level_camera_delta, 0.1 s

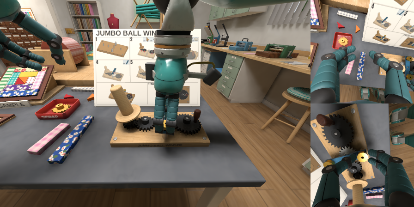R 28 179 203, 0 100 -1, -21 -1 -98, 27, tips 0 -23 145, 12 22 146, -12 22 146. L -244 51 265, -1 81 58, 99 -7 10, 31, tips 0 25 146, 12 -24 147, -12 -23 146. Base. Head 0 32. Camera 252, 0 53 85, 100 0 0

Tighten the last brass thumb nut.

R499500499500439500496t500503500i500497500m500496500 L500500500500500500501t500500500i500501500m500500500 B500500500
